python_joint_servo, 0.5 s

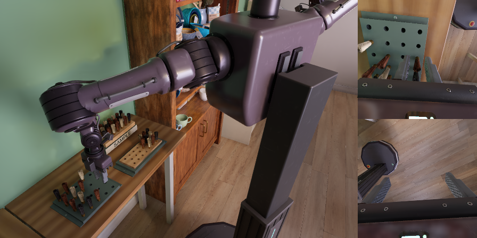R joints 38 141 -50 108 -77 36 76, 192 -589 491, 0 0 -100, 0 -100 0, 110. L joints 53 79 -91 96 -52 -10 37, 348 437 111, 0 0 -100, -92 -39 0, 29. Torso joints 935. Base. Camera -357 598 839, 65 -51 -56, -61 -79 1
right.servo_j([0.659, 2.456, -0.868, 1.888, -1.351, 0.627, 1.323])
right.gripper.move(0.110)
left.servo_j([0.918, 1.375, -1.594, 1.674, -0.914, -0.183, 0.637])
left.gripper.move(0.029)
torso.move(0.935)
base.move(0.000, 0.000, 0.000)

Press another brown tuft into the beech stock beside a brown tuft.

right.servo_j([0.658, 2.455, -0.868, 1.887, -1.350, 0.626, 1.323])
left.servo_j([0.870, 1.410, -1.613, 1.610, -0.835, -0.131, 0.552])
